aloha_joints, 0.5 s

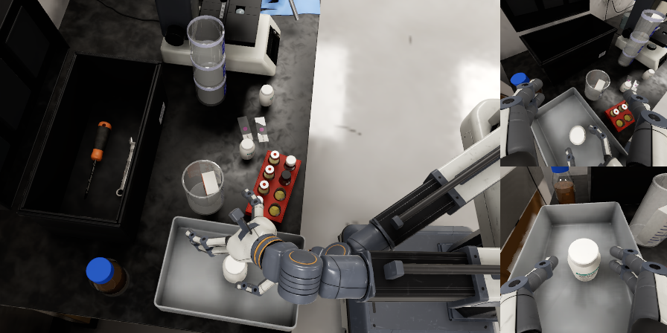R joints -33 77 129 -50 -43 158, 697 100 952, 81 -10 -58, -12 -99 -1, 76, tips 0 -47 146, 12 46 146, -12 46 147. L joints 2 100 154 41 -67 35, 747 51 1168, 54 -59 -61, -74 -67 0, 120, tips 0 69 146, 12 -68 147, -12 -68 147. Torso joints 705. Camera 711 331 2033, -2 -41 -91, -100 -1 3
[0.041, 1.751, 0.154, 0.723, -1.163, 0.607, 0.95, 0.000, 0.069, 0.146, 0.012, -0.068, 0.147, -0.012, -0.068, 0.147, -0.578, 1.351, 0.129, -0.879, -0.742, 2.756, 0.61, 0.000, -0.047, 0.146, 0.012, 0.046, 0.146, -0.012, 0.046, 0.147, 0.705]

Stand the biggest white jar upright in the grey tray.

[0.041, 1.752, 0.154, 0.723, -1.163, 0.607, 0.95, 0.000, 0.069, 0.146, 0.012, -0.068, 0.147, -0.012, -0.068, 0.147, -0.611, 1.471, 0.098, -0.807, -0.848, 2.661, 0.61, 0.000, -0.047, 0.146, 0.012, 0.047, 0.146, -0.012, 0.046, 0.146, 0.705]
